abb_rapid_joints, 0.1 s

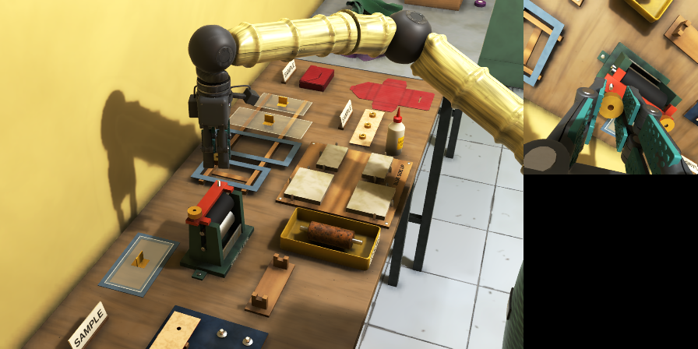R joints 112 28 87 84 108 98 -141, 800 -56 195, 0 0 -100, -31 95 0, 23. Torso joints 442. Camera 311 946 931, 30 -76 -58, -93 -37 0
MoveAbsJ [111.5,28.1,86.7,84.2,108.4,98.5,-141.3], vmax, fine, tool0;
g_MoveTo 22.7;
Set_torso [441.6];

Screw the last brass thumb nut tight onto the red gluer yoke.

MoveAbsJ [111.1,28.3,86.5,84.6,108.2,98.0,-141.2], vmax, fine, tool0;
g_MoveTo 12.9;
